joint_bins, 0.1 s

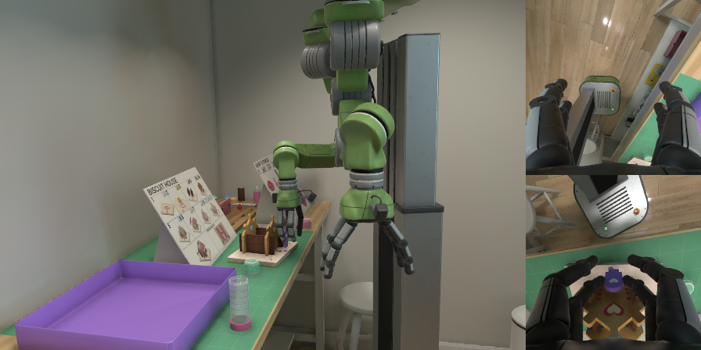R joints -34 -47 29 113 142 119 110, 210 -98 75, -4 2 -100, 43 90 0, 40, tips 18 -28 147, 18 28 146, -18 21 149, -18 -21 149. L joints 80 -46 78 76 127 139 -133, 132 493 189, 0 0 -100, 100 1 0, 126, tips 18 74 147, 18 -74 147, -18 -74 147, -18 74 147. Torso joints 833. Base. Camera 347 1275 496, -4 -99 -16, -100 5 -3

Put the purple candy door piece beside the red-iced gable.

129 128 127 128 129 127 127 81 128 128 128 128 128 128 128 128 128 128 128 128 128 128 128 128 128 128 128 255 128 128 128 128 128 128 128 128 128 128 128 128 128 128 128 128
